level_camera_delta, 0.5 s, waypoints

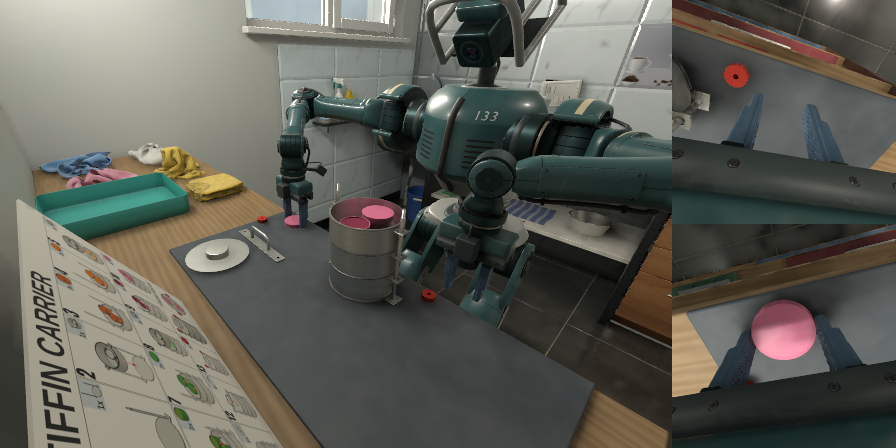R -110 410 806, 0 100 0, 67 0 -74, 63. L 230 355 442, 0 100 0, 73 0 -68, 42. Base. Camera 433, 1 47 88, 100 -1 0

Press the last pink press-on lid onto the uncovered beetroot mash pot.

R500470500502500499490 L500500500 B500500500
